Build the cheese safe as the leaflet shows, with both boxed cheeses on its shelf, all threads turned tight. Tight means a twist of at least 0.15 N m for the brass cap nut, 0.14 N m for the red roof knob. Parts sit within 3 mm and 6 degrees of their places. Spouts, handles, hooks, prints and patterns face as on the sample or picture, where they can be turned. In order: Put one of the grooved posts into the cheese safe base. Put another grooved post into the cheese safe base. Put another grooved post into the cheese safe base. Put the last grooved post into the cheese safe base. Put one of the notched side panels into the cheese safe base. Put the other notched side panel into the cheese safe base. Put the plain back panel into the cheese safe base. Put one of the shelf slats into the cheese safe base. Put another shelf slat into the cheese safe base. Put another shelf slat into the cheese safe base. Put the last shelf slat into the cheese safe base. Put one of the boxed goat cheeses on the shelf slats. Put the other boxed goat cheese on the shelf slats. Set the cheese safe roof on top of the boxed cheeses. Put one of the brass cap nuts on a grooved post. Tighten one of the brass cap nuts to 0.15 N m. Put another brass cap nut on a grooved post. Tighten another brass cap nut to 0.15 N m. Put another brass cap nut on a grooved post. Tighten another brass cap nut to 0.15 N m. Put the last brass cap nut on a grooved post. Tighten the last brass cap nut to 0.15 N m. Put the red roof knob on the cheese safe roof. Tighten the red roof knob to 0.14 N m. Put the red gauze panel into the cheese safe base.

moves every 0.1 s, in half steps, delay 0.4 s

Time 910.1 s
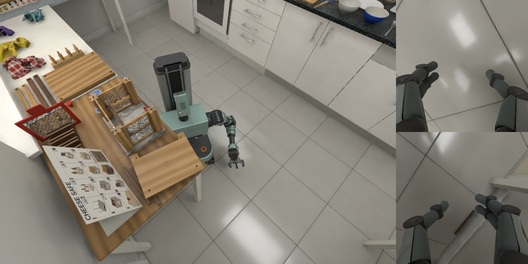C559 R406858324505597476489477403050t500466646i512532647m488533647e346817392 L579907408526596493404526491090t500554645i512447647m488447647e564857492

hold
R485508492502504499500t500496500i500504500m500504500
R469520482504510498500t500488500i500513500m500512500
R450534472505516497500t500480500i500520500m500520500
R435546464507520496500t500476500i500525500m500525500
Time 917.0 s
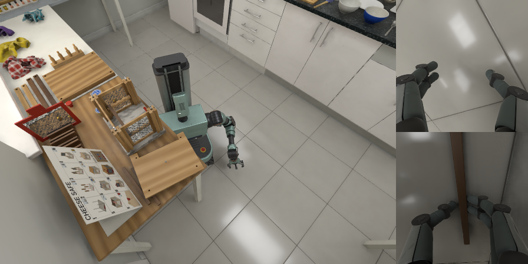C559 R344928324498600499426498433022t500480645i512519647m488519647e356841397 L578908408526596493404525491090t500554645i512447647m488447647e562857491

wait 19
R497498499501498497500
R495500498504496494500
hold
R500500500
Rm500501500
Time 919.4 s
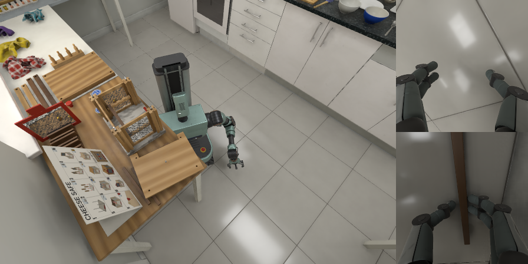C559 R344928324499600499426498433022t500480646i512519647m488519647e356841397 L578908408526596493404525491090t500554645i512447647m488447647e562857491

hold
Rt500505500i500496500m500496500
Rt500506500i500495500m500495500
Rt500506500i500495500m500495500
Rt500506500i500494500m500495500
Rt500501500i500494500m500499500
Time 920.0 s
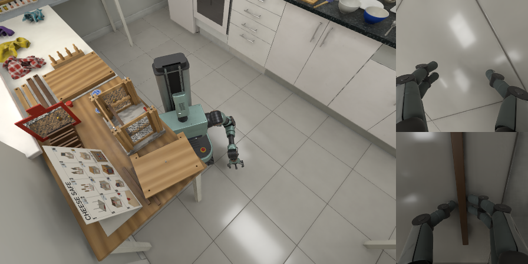C559 R343928324501600501427502432021t500480646i512519647m488518647e356841396 L578908408526596493404525491090t500554645i512447647m488447647e562857491

R501502502t500502499i500498499m500498499
Rt500506497i500496498m500496498
Rt500510496i500494497m500494497
Rt500511495i500493497m500492497
Rt500510496i500492497
hold
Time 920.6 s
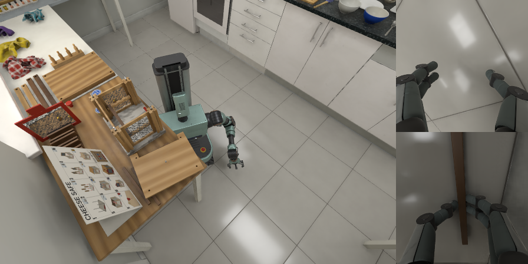C559 R343928324501600501427501432013t500485647i512514647m488515647e356841396 L578908408526596493404525491090t500554645i512447647m488447647e562857491

hold
R501482502
R505464502501500502500
R528444506501500506500
R556438514503502510500
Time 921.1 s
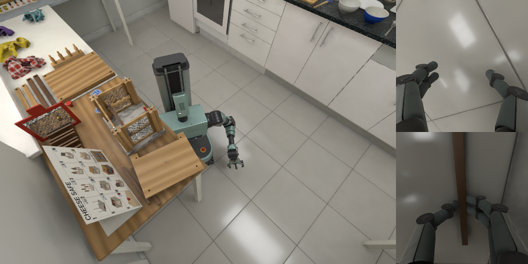C559 R343928324501600501427501432011t500487645i512515647m488515646e356841396 L578908408526596493404525491090t500554645i512447647m488447647e562857491

R579442518504502512500
R590452524506502512500
R590456533506504512500
R585456544506504512500
R572454558506504512500
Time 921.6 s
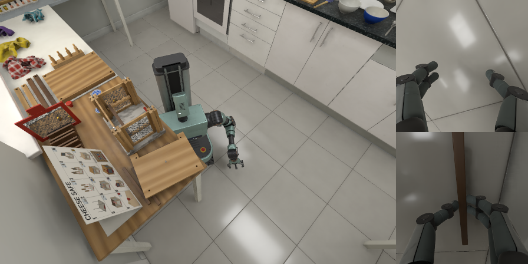C559 R349918325497600502426499432011t500487645i512514647m488515647e350835400 L578907408526596493404525491090t500554645i512447647m488447647e562857491

R562450570505504513500
R550448580505502513500
R539448586506502512500
R528450582508504512500
R521456577507504510500
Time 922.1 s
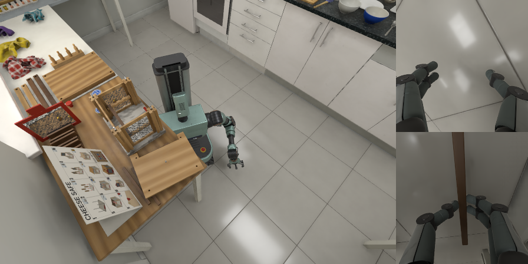C559 R372906336484598507425493434011t500487645i512514647m488515647e350836403 L578908408526596493404525491090t500554645i512447647m488447647e562857491

R515466560505502506500
R510476542504502504500
R505488520
hold
R500498500
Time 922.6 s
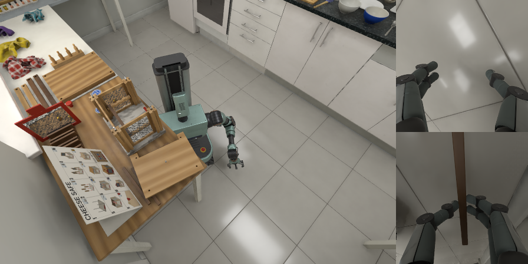C559 R382893358472595512425486436011t500487645i512514647m488515647e342821404 L578908408526596493404525491090t500554645i512447647m488447647e562857491

hold
hold
hold
hold
hold
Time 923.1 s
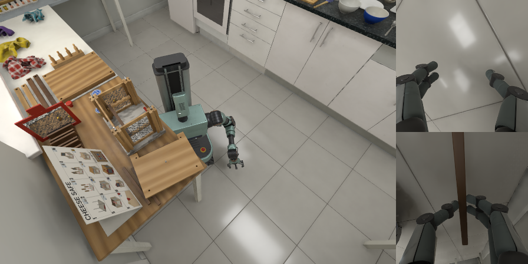C559 R384890363470594514424486436011t500487645i512514647m488515647e340813401 L578908408526596493404525491090t500554645i512447647m488447647e562857491

R499500498
hold
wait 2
B499502500
B496507498
B491515496
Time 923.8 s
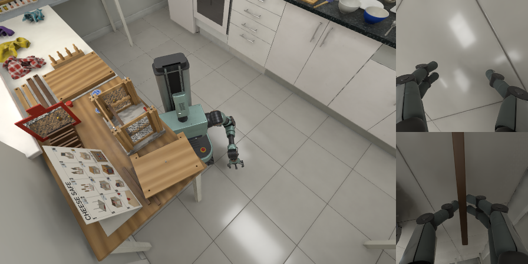C559 R384890363471595514424486436011t500487645i512514647m488515647e340813401 L578908408526596493404525491090t500554645i512447647m488447647e562857491

B485524494
B481532492
B477538490
B474544488
B471550487
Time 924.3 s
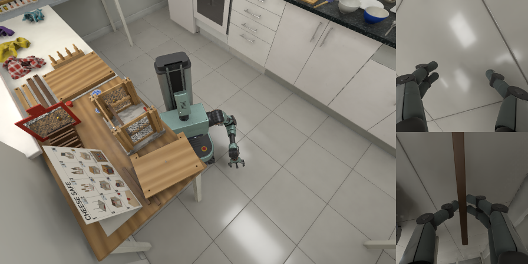C559 R386890368471595515424486437011t500487645i512514647m488515647e342813404 L581907410526596493404526492090t500554645i512447647m488447647e565857493

B468554486
B467556485
B466557484
B466559484
B466558485
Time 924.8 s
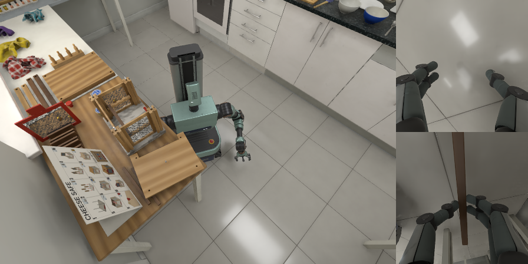C559 R401890391471595516421486440011t500487645i512514647m488515647e357813428 L598907426526596492403525496090t500554645i512447647m488447647e583857508

B467557485
B469553486
B470550487
B473546488
B477538490
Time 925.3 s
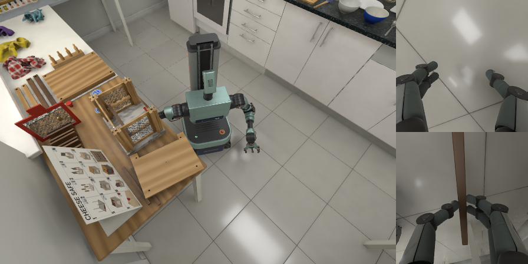C559 R423890423472595517418486445011t500487645i512514647m488515647e381813462 L621908445525596490403525502090t500554645i512447647m488447647e611857528

B481532491
B485524493
B490517495
B495509498
hold
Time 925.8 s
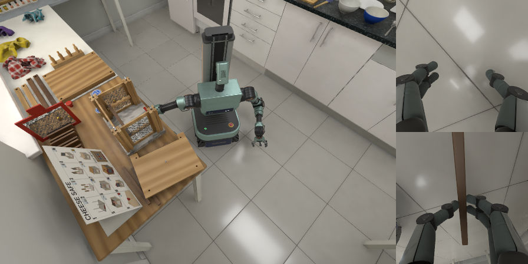C559 R441890446473594519415486449011t500487645i512514647m488515647e402813488 L640908460524596489403525506090t500554645i512447647m488447647e635857543

hold
hold
hold
Rt500508497m500491497
hold
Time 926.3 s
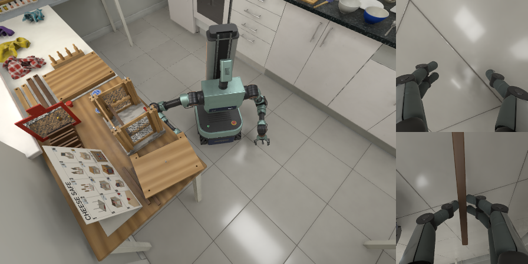C559 R445890452473595519415486450011t500487645i512514647m488515647e408813496 L645908463524596489404525507090t500554645i512447647m488447647e643857548

hold
R500496500 L500498500
R500492500e500494500 L500492500
R500486500e501490502 L500486500e500486500
R500480500e501482502 L500480500e498480501
R500474500e500476500 L500474500e498474501
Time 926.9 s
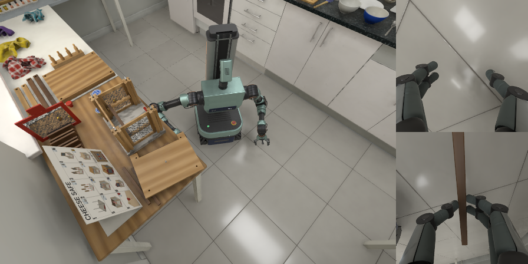C559 R445890452473595519415486450011t500487646i512514646m488514646e408813496 L644908463524596489404525507090t500554645i512447647m488447647e642857548

R501466502e500468500 L500468500e500468500
R501460502e499460498 L500462500e500462500
R498454501e496444493 L501456502e503458501
R498450501e494424483 L500450500e506454499
R500446500e495410476 L500448500e508454498
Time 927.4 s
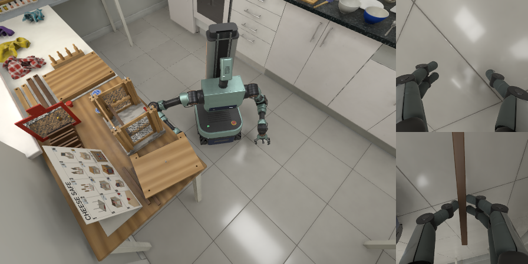C559 R445886452473595519415486450011t500487646i512514646m488514646e408809496 L644903463524596489404525507090t500554645i512447647m488447647e643853548

R500450500e496426484 L500452500e504456500
R501456502e499448494 L500456500e502458499
R500458500e500460500 L500458500e500460500
R500458500e500460500 L500458500e500460500
R500458500e499456498 L501458502e500458500
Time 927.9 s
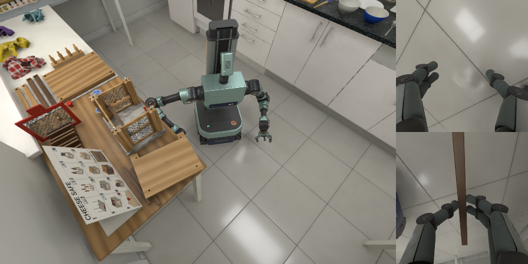C559 R445873452473594519415486450011t500486646i512514646m488514646e407791493 L644891463524596489404525507090t500554645i512447647m488447647e644841547

R501460502e500466504 L501462502e498460501
R501458502e501462502 L500460500e500460500
R500460500e501462502 L500460500e500460500
R498460501e500468504 L500460500e498462501
R498458501e500460500 L500458500e500460500
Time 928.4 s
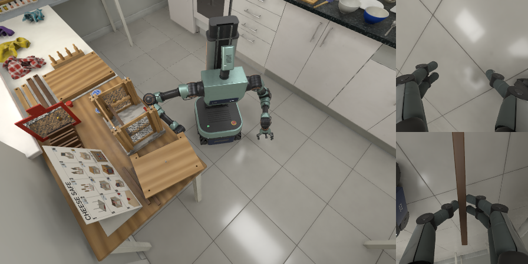C559 R445862452473595519415486450011t500486646i512514646m488514646e407778492 L644879463524596489404525507090t500554645i512447647m488447647e644829547

R500458500e500460500 L500458500e500460500
R501458502e501462502 L501460502e500460500
R501456502e499450494 L501458502e502458499
R500456500e500452496 L500456500e500458500
R500458500e501462502 L500458500e500460500
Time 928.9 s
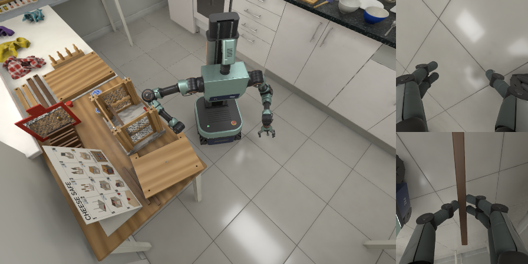C559 R445851452473594519415486450011t500486646i512514646m488514646e407768492 L644868463524596489404525507090t500554645i512447647m488447647e644818547

R500458500e501466502 L500460500e498460501
R500458500e500466504 L501460502e498460501
R501456502e500450496 L501458502e502458499
R501456502e500452496 L500456500e502458499
R498458501e501464502 L500460500e498460501
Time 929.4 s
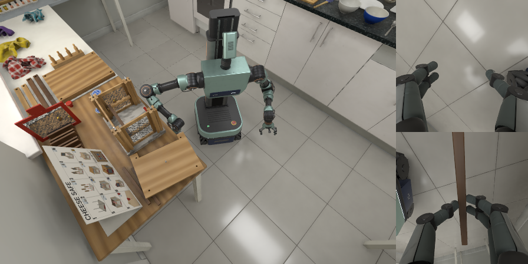C559 R445839452473595519415486450011t500486646i512514646m488514646e407757492 L644857463524596489404525507090t500554645i512447647m488447647e644807547

R500458500e501462502 L500458500e498460501
R500458500e501464502 L501458502e498460501
R501456502e499456498 L500458500e500458500
R501456502e500452496 L500456500e500458500
R499458503e500466504 L500458500e498460501
